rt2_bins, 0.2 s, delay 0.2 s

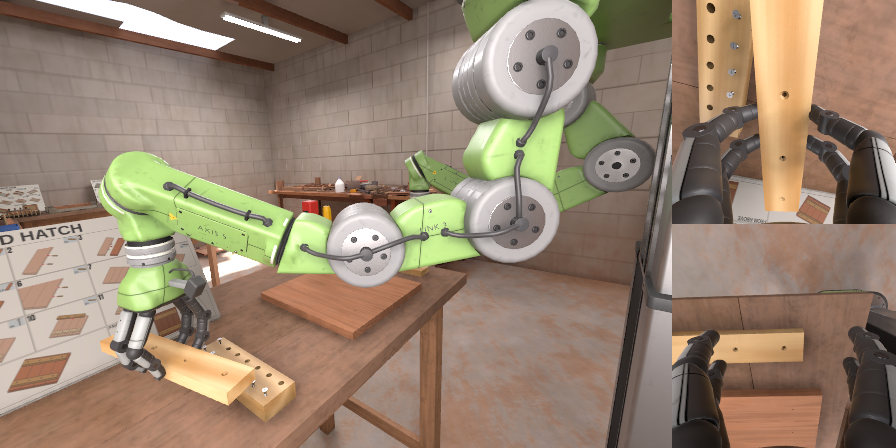R 409 -225 73, 0 0 -100, -100 0 0, 126, tips 18 -74 147, 18 74 147, -18 75 146, -18 -74 147. L 457 497 88, 1 1 -100, -25 97 1, 43, tips 19 29 145, 18 -30 146, -18 -30 146, -18 29 146. Base. Camera -12 627 364, 65 -73 -21, -75 -66 -6

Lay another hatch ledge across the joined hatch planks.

0 128 128 128 128 128 128 0 128 128 128 128 128 128 128 128 128 128 128 128 123 91 127 128 129 155 197 128 128 128 128 128 128 128 128 128 128 128 128 128 128 128
